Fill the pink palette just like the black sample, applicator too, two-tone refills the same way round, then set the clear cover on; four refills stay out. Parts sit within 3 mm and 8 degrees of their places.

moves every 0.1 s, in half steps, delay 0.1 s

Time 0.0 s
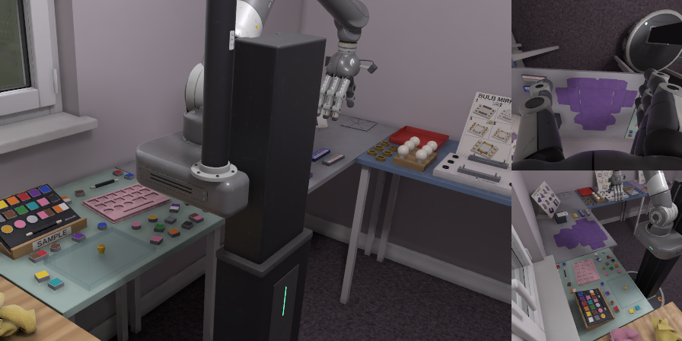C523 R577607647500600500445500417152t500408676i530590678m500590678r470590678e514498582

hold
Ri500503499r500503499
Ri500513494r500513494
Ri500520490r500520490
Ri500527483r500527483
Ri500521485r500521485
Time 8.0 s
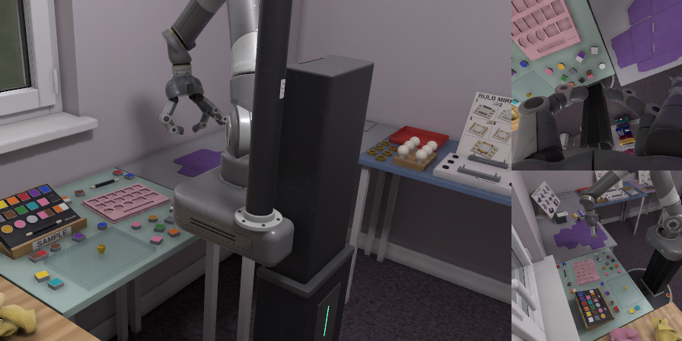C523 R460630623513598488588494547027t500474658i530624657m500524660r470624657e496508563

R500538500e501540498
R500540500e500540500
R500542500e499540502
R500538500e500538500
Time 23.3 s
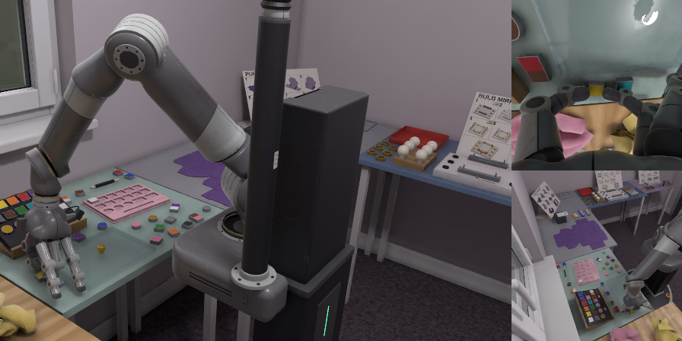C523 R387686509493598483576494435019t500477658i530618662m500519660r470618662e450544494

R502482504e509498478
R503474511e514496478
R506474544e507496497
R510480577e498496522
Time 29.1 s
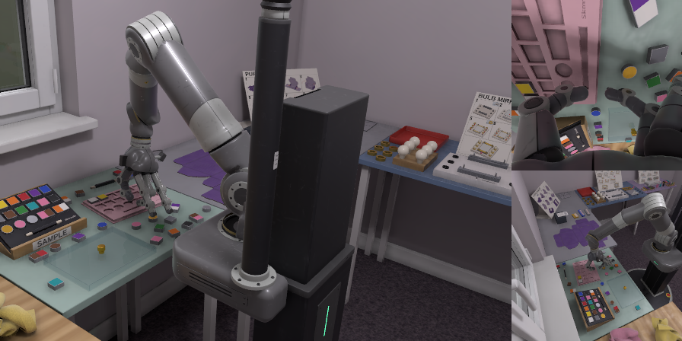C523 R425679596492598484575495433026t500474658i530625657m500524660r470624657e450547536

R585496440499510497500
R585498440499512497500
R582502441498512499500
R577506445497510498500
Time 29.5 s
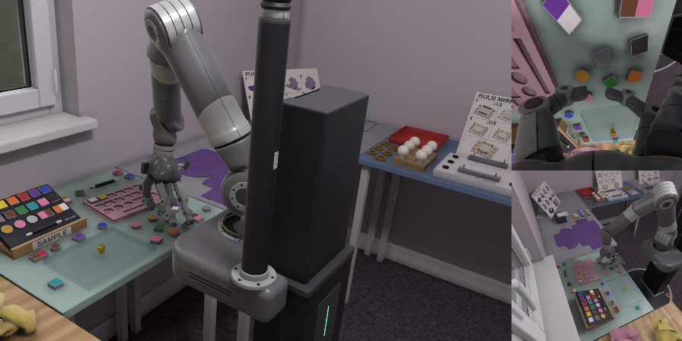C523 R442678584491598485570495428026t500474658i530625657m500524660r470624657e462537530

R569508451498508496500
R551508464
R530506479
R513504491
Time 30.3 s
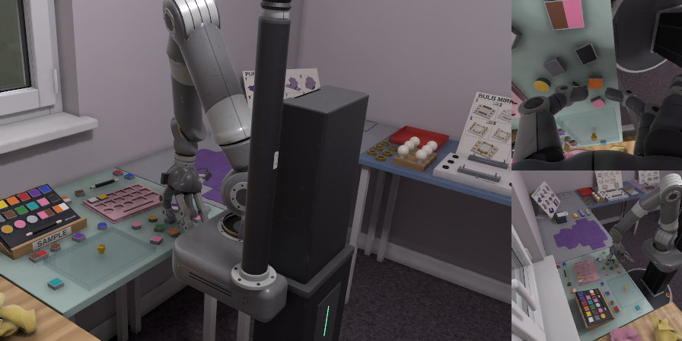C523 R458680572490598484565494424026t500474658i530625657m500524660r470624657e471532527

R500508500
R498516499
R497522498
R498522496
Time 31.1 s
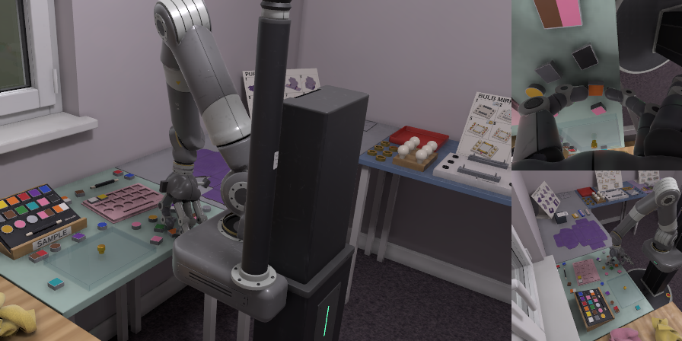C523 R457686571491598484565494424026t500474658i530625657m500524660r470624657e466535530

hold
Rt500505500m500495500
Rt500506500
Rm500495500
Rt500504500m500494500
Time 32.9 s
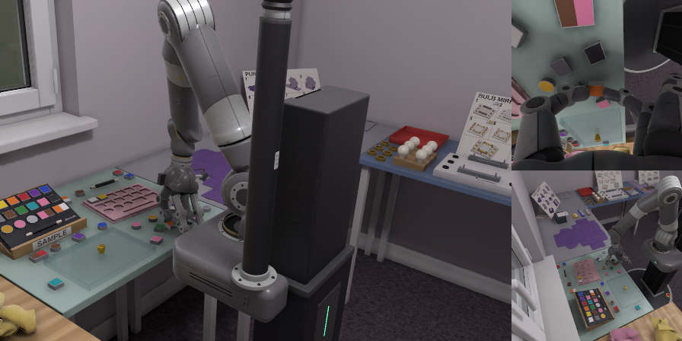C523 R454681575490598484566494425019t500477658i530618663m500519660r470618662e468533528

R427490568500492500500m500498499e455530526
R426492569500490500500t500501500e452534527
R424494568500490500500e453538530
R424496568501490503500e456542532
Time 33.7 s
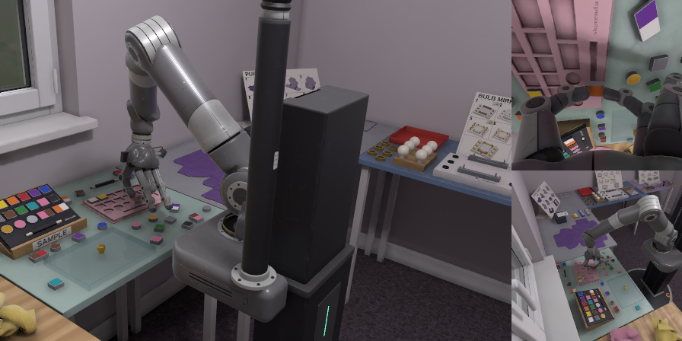C523 R421679605494598483576493435019t500477658i530618663m500519660r470618662e449550540

R424504565501494503500
R428506561502494501500
R434506553
R452506539502498504500
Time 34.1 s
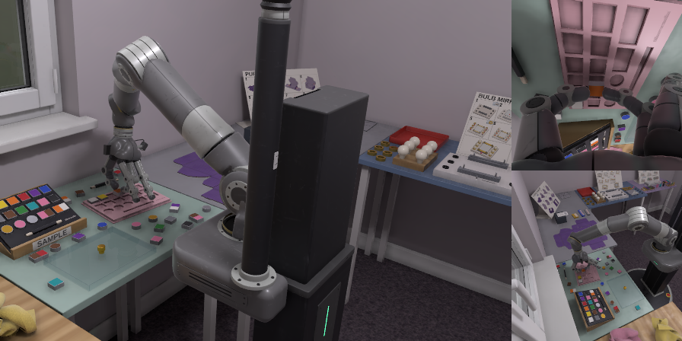C523 R405680619496598482579492439019t500477658i530618663m500519660r470618662e441563550

R471504524
R486502510
hold
hold
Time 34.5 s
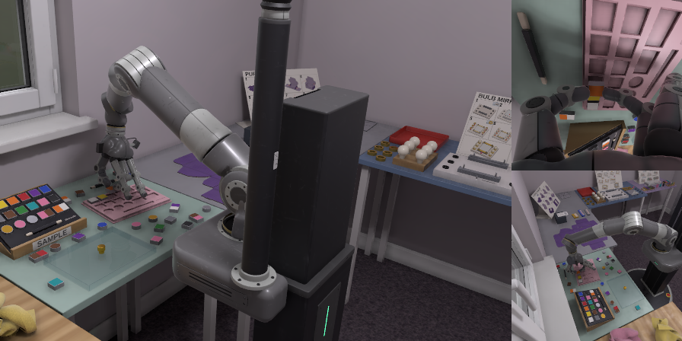C523 R399681624494598483579494439019t500477658i530618663m500519660r470618662e439570554

hold
hold
R500504500500502500500
R502510501500506500500
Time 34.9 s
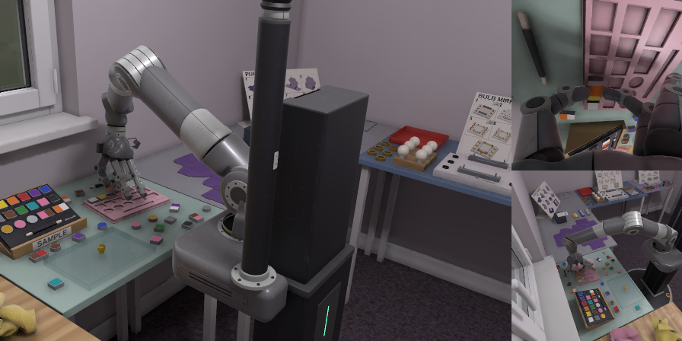C523 R399681624494598483579494439019t500477658i530618663m500519660r470618662e439569554

R502512501
R500512500500504500500
R500510500500502500500
R500510500
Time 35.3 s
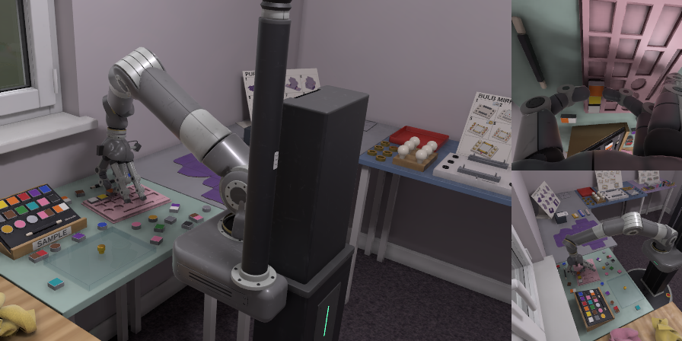C523 R399683624493598483577494436019t500477658i530618663m500519660r470618662e438570554

R500510500
R500508500i500502498m500499500
Rt500501500i500501499
Rt500499500i500501500m500501500
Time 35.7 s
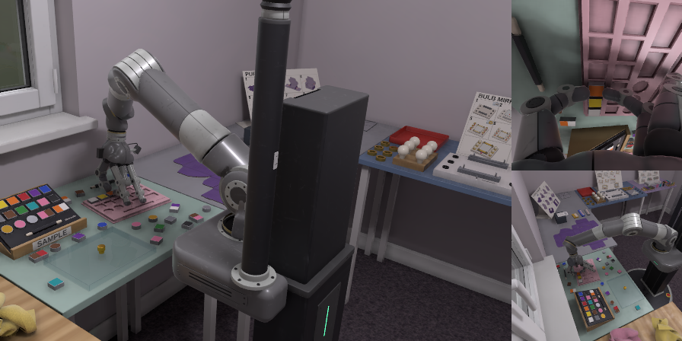C523 R399685624493598483577494436019t500477658i530617664m500519660r470618662e438572555

R500500500t500497500m500502500
hold
Rt500499500i500504497m500502500r500503498
Ri500505496r500505496
Ri500505496r500505496
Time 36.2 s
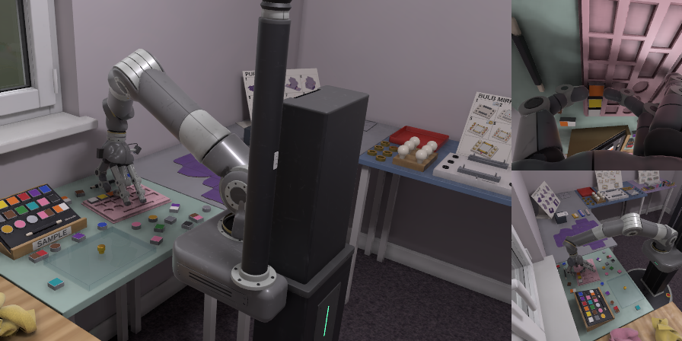C523 R399685624493598483577494436023t500475658i530619662m500521661r470619662e438572555

hold
Ri500503497r500502498
hold
R502498501i500502498r500501499
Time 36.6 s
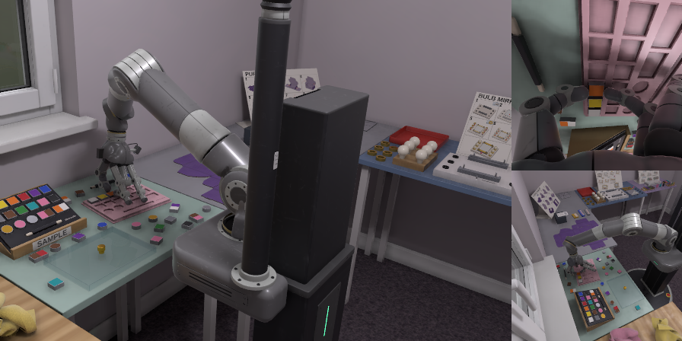C523 R399685624493598483577494436024t500475658i530623659m500522661r470623658e438572555

R502488501i500504496r500503497
R504474498500498500500t500499500i500504496m500502500
R513464472500490500500
R520462442500476500500i500504496
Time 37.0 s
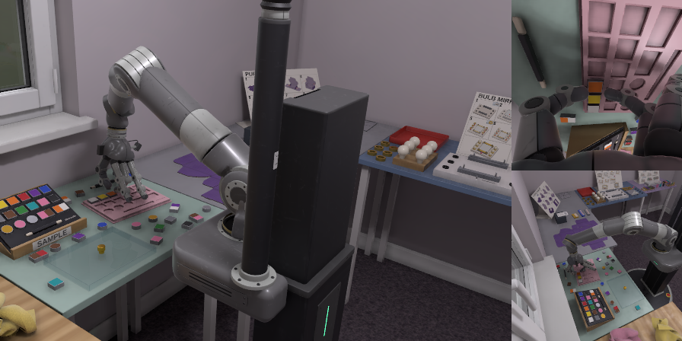C523 R400681623494598483578494438025t500475658i530622660m500523661r470622659e438570554

R514468421500458500500r500504496
R505478413498444499500
R498488416499438497500
R492494422499436497500
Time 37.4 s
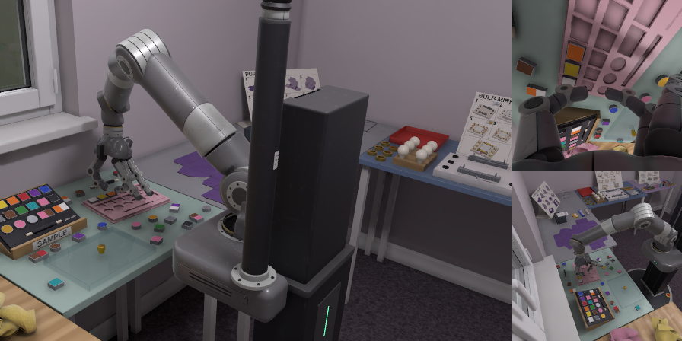C523 R402675606499598482594495467026t500474658i530622660m500524661r470622659e442558544

R488498424498436499500
R488500429498436499500
R487502430499436497500
R484504431501436498500
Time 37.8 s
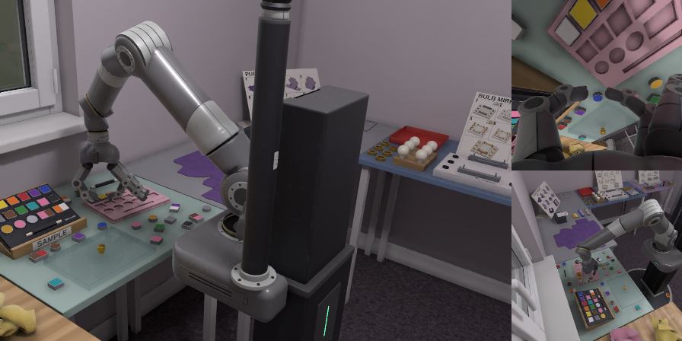C523 R400675590508598484599494516026t500474658i530622660m500524661r470622659e444553536

R484506431500438500500
R484506431498438499500
R481508432498436499500
R482512430500438500500
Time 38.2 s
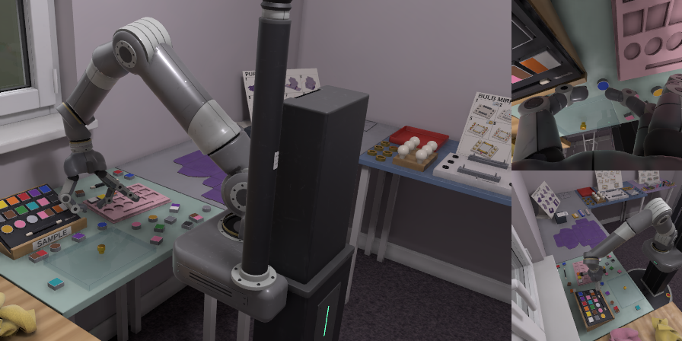C523 R397676575515598490579494561026t500474658i530622660m500524661r470622659e445550529

R482514430500442500500
R485514434500448500500
R488514448500466500500
R493510465500482500500
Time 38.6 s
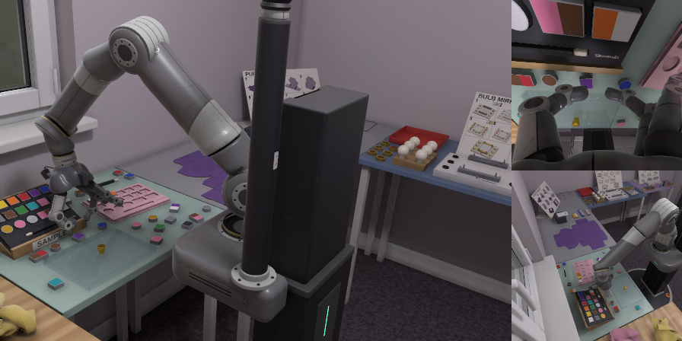C523 R393680560518598497547494588026t500474658i530622660m500524661r470622659e445548523

R498506485
hold
R500500500
hold
R500500500
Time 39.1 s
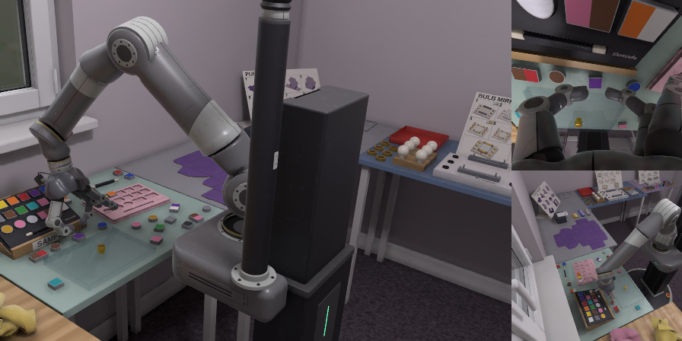C523 R392681557518598498543494590026t500474658i530622660m500524661r470622659e445548521

R500508500
R500516500
R502520501
R503520499
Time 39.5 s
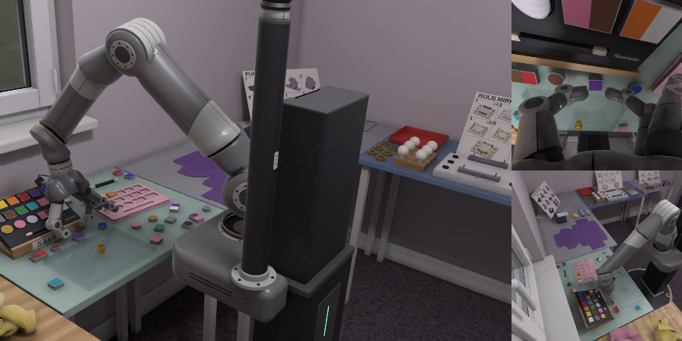C523 R392683557518598498543494590026t500474658i530622660m500524661r470622659e444549521

R504518498
R501514498
hold
hold
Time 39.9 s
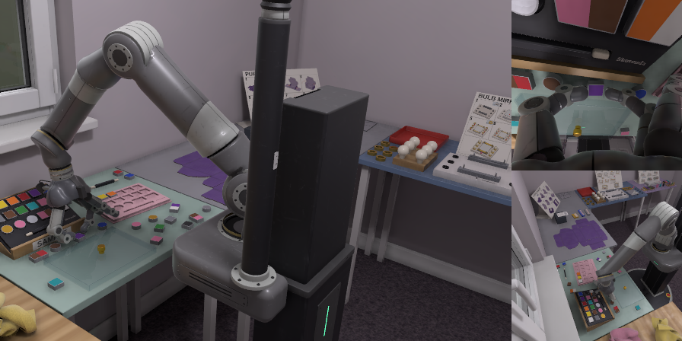C523 R393687557518598498543494590026t500474658i530622660m500524661r470622659e442550521

Rt500504500i500503497m500495499r500503497
Rt500505500m500494499
Rt500505500
Rt500504500m500495500r500503497
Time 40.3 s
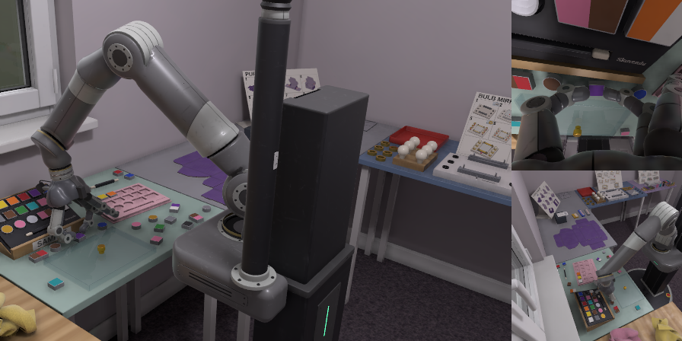C523 R393686557518598498543494590019t500477658i530621660m500520660r470622660e442551521

Rt500499499i500503497m500498499r500502498
Ri500502498r500501499
Ri500501499r500501499
Rt500501499m500498499
hold
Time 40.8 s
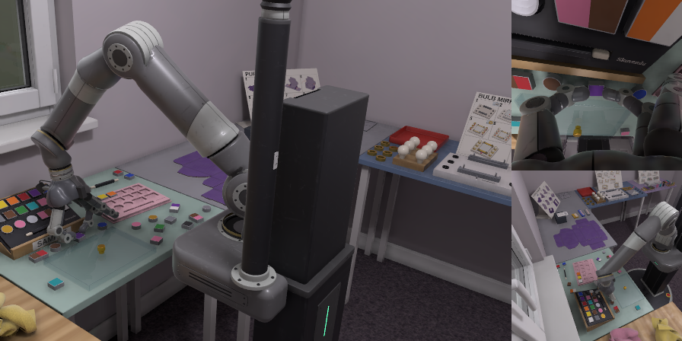C523 R393686557518598498543494590019t500476658i530619662m500519660r470619662e442550521

Ri500502498r500502498
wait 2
R500498500r500503497
R500494500
R499482502
R500474507498500499500
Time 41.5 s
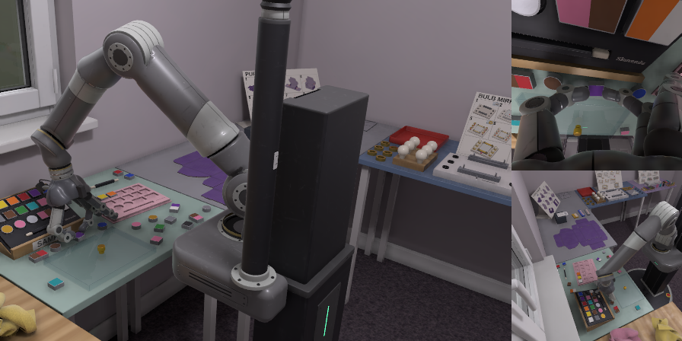C523 R393685557518598498544494590019t500476658i530617664m500519660r470616665e442550521

R520476532498502499500
R542482562500504500500
R544486584500508500500
R534490597500510500500
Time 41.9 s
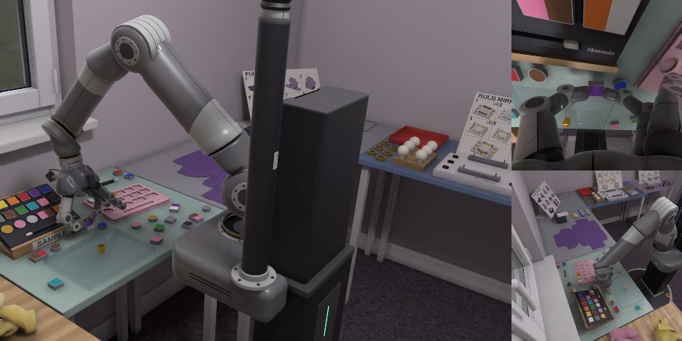C523 R398681566518598497545494589019t500476658i530617664m500519660r470615665e446547524

R525494603500510500500
R521494605501510498500
R519496606501510498500
R514498606500510500500
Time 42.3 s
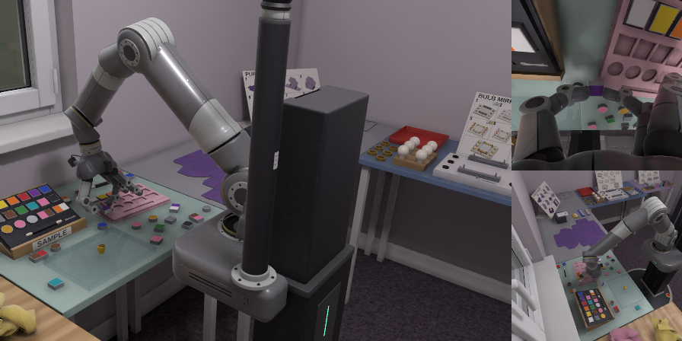C523 R404679589518598496552494585019t500476658i530617664m500519660r470615665e446550534

R513498607500510500500
R513498607500510500500
R511502603502510501500
R510502605502510501500
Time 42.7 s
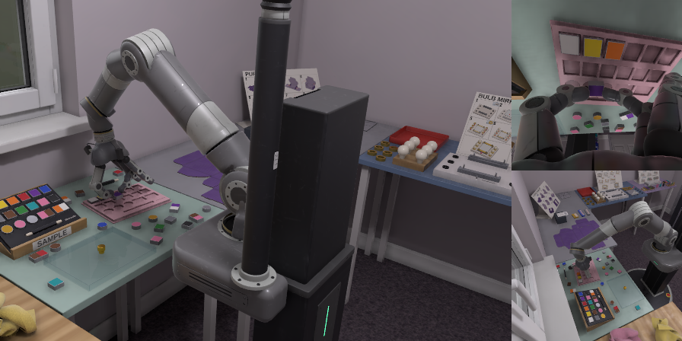C523 R407679612518598494559494581019t500476658i530617664m500519660r470615665e444558547

R510504601500508500500
R509508591500506500500
R507508564502504501500
R506506539
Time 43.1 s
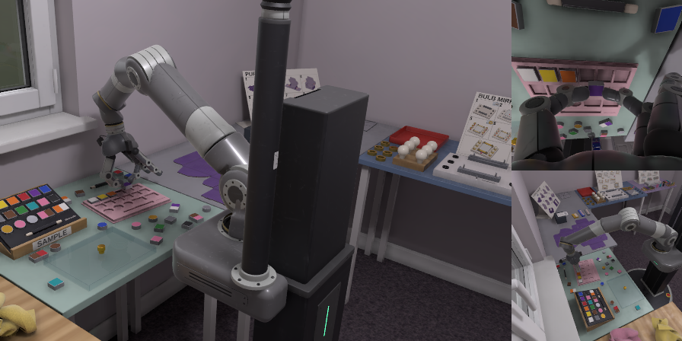C523 R409680633518598493563494577019t500476658i530617664m500519660r470615665e444569561

R503502518
hold
hold
hold
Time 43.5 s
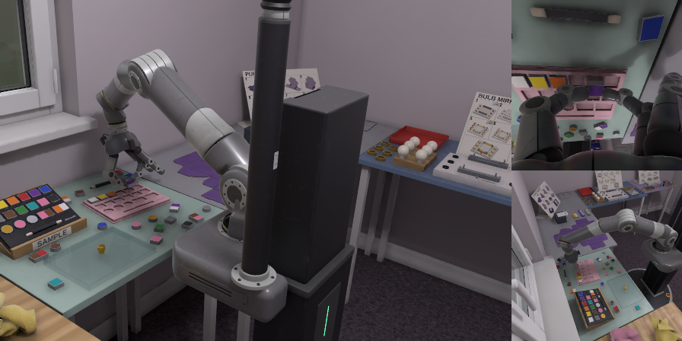C523 R409681637518598493564494577019t500476658i530617664m500519660r470615665e444572564

hold
R499506502
R499510502
R499512502
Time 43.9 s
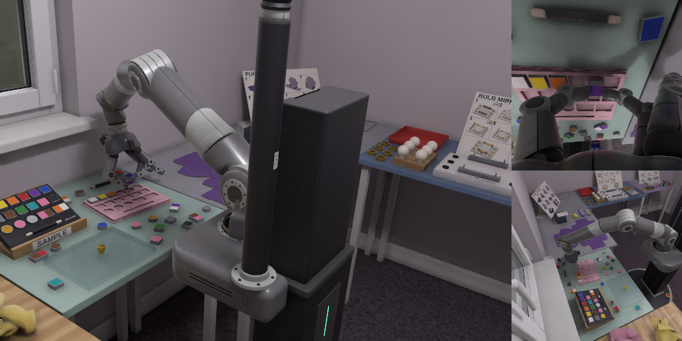C523 R409681637518598493564494577019t500476658i530617664m500519660r470615665e444573564

R500512500
R500512500
R500510500
R500508500
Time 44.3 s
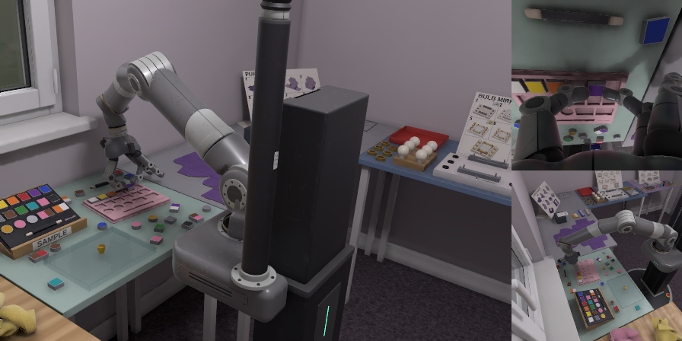C523 R409684637518598493564494577019t500476658i530617664m500519660r470615665e443574565

R501508498t500501500i500503497r500505496
Ri500501499m500499500r500502499
Rt500499500i500501500m500501500r500500501
Rt500498500m500502500r500499501
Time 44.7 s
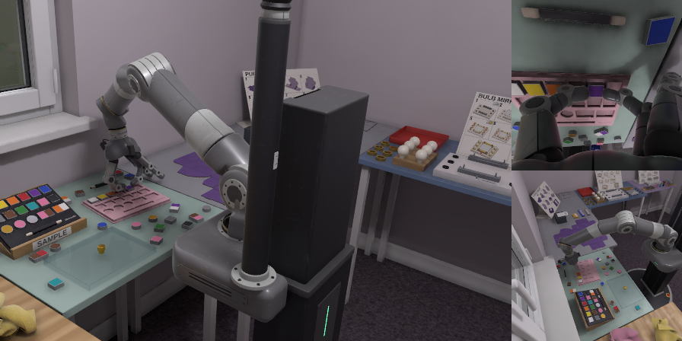C523 R409685637518598493564494577019t500476658i530614666m500519660r470617664e443575565

hold
Rt500499500i500505496m500503500r500504497
Ri500506495m500502500r500507495
Rt500501500i500506495r500507494
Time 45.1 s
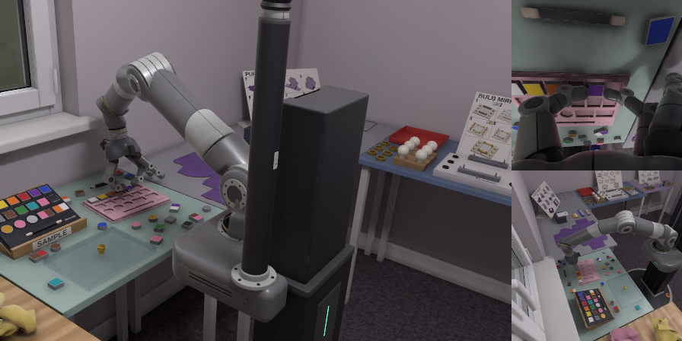C523 R409685637518598493564494577023t500475658i530618662m500522660r470618663e443575565

Ri500505496r500505495
Rr500504497
hold
R499498502
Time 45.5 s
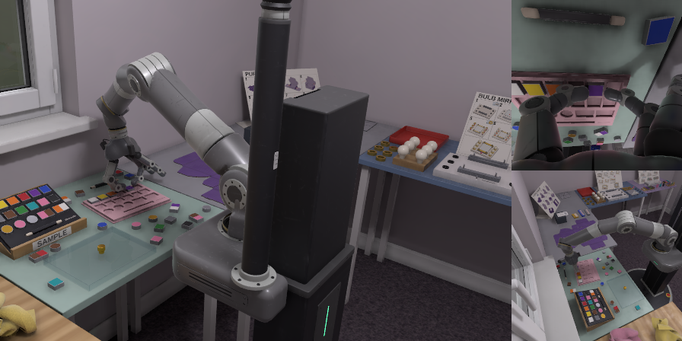C523 R409685637518598493564494577023t500475658i530624657m500522660r470624658e443575565

R498486503
R497476508t500498500m500502500
R494476532506494509500
R492484559513486517500
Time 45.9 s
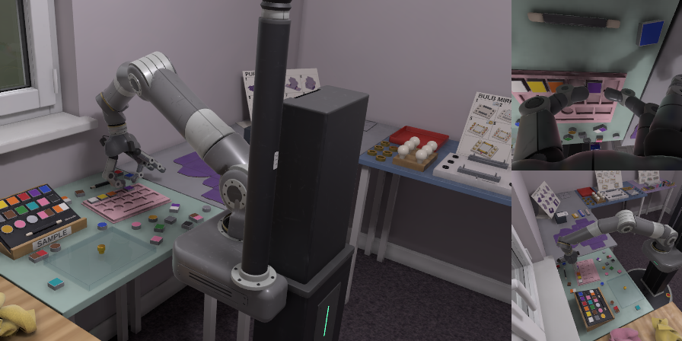C523 R408682639517598494563494577025t500475658i530624657m500523660r470625657e443574565

R491490570516482524500
R490492572517480525500
R490496569516480527500
R490500565515482526500
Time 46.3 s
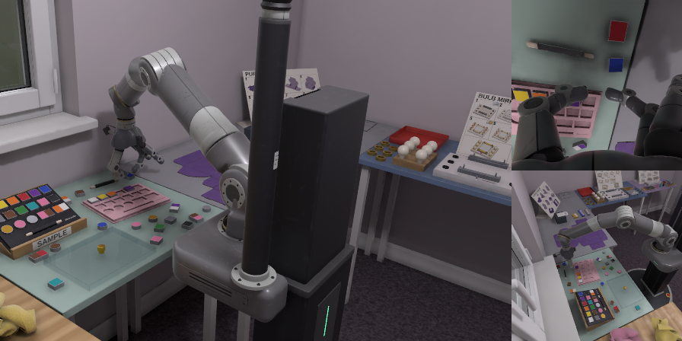C523 R406680654500600507553494585027t500474658i530624657m500524660r470625657e449572569

R494504551512486519500
R495506535507492511500
R497504517
hold
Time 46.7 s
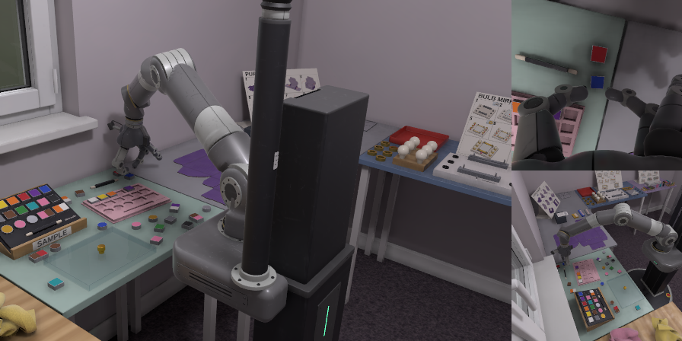C523 R404681664488599512546495589027t500474658i530624657m500524660r470624657e455572575

hold
R500500500502500501500
hold
hold
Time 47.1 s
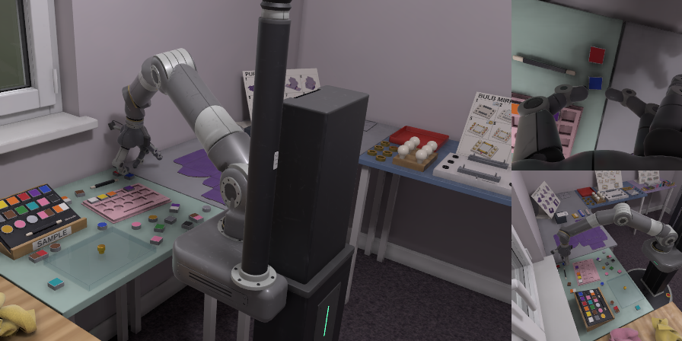C523 R404681664487598513546494589027t500474658i530624657m500524660r470624657e455572575

R498506499
R497516501500502500500
R496522502500504500500
R496522502
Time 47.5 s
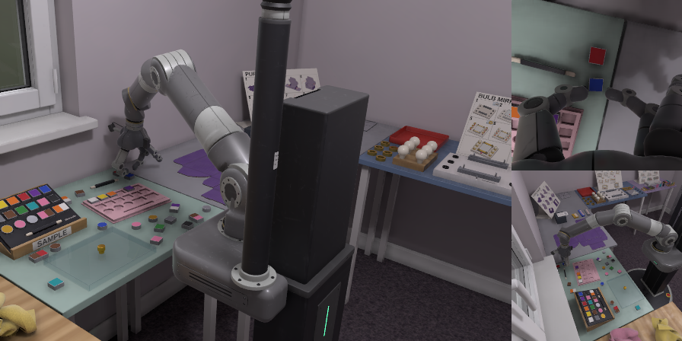C523 R404683664487598513547494588027t500474658i530624657m500524660r470624657e455573576

R496518502
R499514502
R500506500
hold
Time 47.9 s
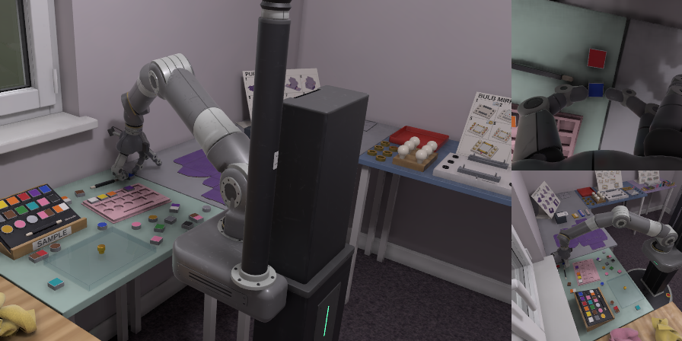C523 R404687665488598513547494588027t500474658i530624657m500524660r470624657e454576577

hold
Rt500505500m500496500
Rt500506500m500495500
Rm500495500
Rt500504500m500495500
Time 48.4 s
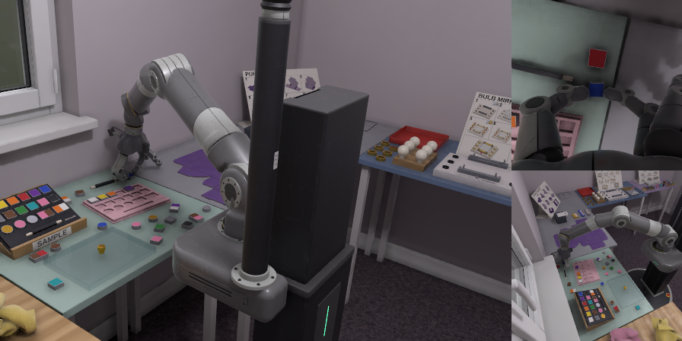C523 R403687665488598513547494588021t500477658i530624657m500521660r470625657e454576577

Rt500499499m500498499
Ri500498501r500497503
Ri500498502r500496504
Rt500501499i500497503m500498499
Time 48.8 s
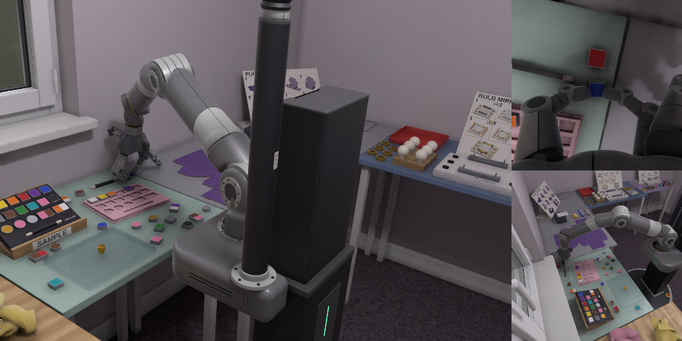C523 R403687665487598513547494588019t500477658i530623658m500520660r470624658e454576577

Ri500496503r500499501
Ri500498501
Ri500499501
Ri500499501r500499500
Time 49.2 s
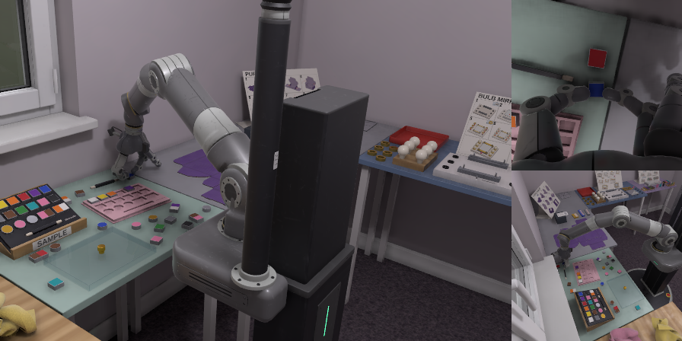C523 R403687665488598513547494588019t500477658i530619662m500520660r470621660e454576577

R500498500t500501500
R500494500i500499500r500499500
R503484499i500499500r500498502
R505476496500498500500
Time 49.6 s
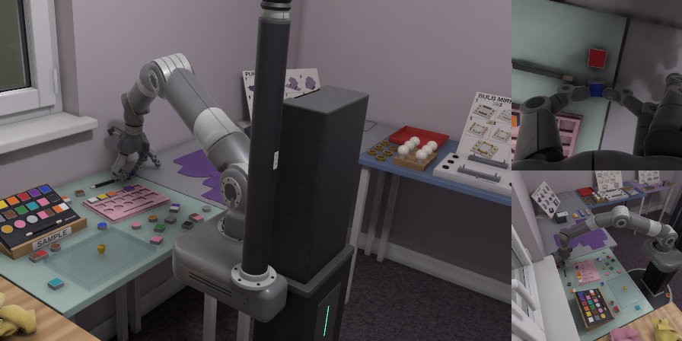C523 R403686665487598513547494588019t500477658i530618663m500519660r470620661e454576577

R510478485500480500500
R514486474500462500500
R517490468500450500500
R516492470498442499500e544474513
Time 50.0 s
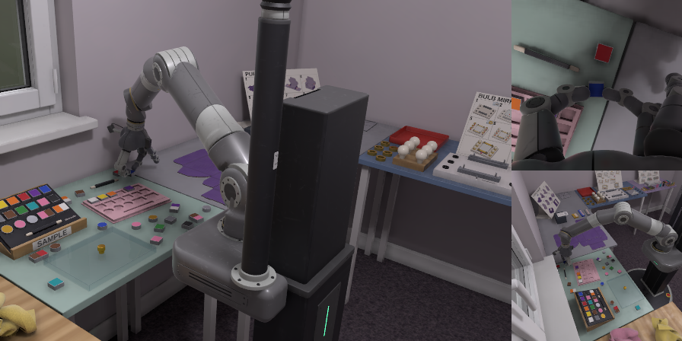C523 R405682661486598512534494594019t500477658i530617662m500519660r470618663e457570575

R516494470498440499500e542480517
R517496473497440501500
R514496471497440501500
R515498472500440500500
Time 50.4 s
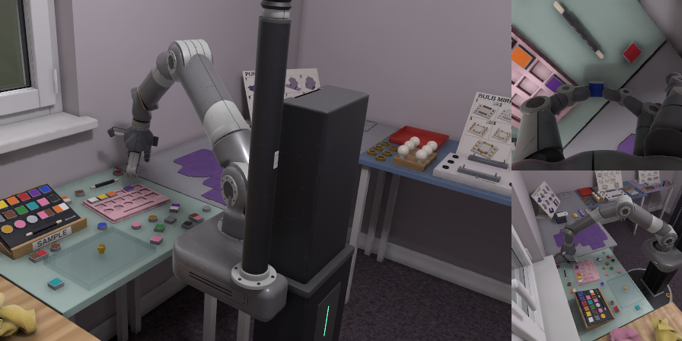C523 R409681655482598504489494599019t500477658i530617662m500519660r470618663e466565578

R515498472500442500500
R514498471498442499500
R514498474498446499500
R514502474498452499500
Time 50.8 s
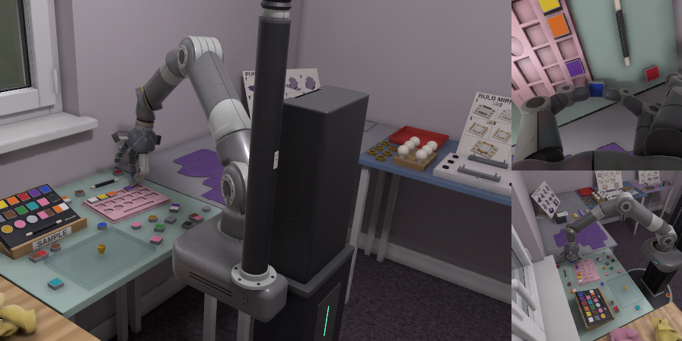C523 R412680648482598496446494584019t500477658i530617662m500519660r470618663e472563580

R511502479498466499500
R507502485499480502500
R503502492500490500500
hold
